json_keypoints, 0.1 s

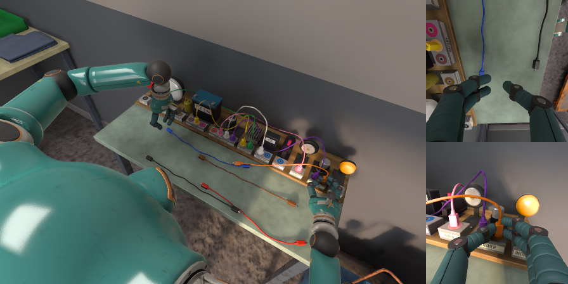R 565 -384 56, 98 18 -10, 19 -97 15, 6, tips 0 -9 144, 12 14 146, -12 15 147. L 452 218 103, 1 9 -100, -99 11 0, 19, tips 0 19 146, 12 -18 147, -12 -18 147. Base. Camera 12 -221 729, 57 29 -77, 50 -86 5
{"right": {"points": [447.3, -405.8, 68.4, 562.2, -371.7, 54.5, 567.2, -396.9, 58.4], "thumb": [0.0, -8.6, 143.9], "index": [11.5, 14.4, 146.3], "middle": [-11.5, 14.7, 147.1]}, "left": {"points": [450.5, 207.2, 222.5, 432.3, 220.6, 103.0, 471.5, 216.3, 103.1], "thumb": [0.0, 18.6, 145.8], "index": [11.5, -17.9, 146.6], "middle": [-11.5, -17.9, 146.5]}, "base": [0.0, 0.0, 0.000]}

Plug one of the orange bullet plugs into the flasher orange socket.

{"right": {"points": [447.5, -405.7, 69.1, 562.7, -374.6, 53.3, 566.6, -394.0, 56.2], "thumb": [0.0, -3.1, 140.9], "index": [11.5, 6.4, 143.8], "middle": [-11.5, 5.7, 143.6]}, "left": {"points": [451.6, 206.5, 223.2, 433.4, 219.9, 103.8, 472.8, 215.7, 103.8], "thumb": [0.0, 18.8, 145.9], "index": [11.5, -18.0, 146.6], "middle": [-11.5, -18.0, 146.5]}, "base": [0.2, 0.0, 0.000]}
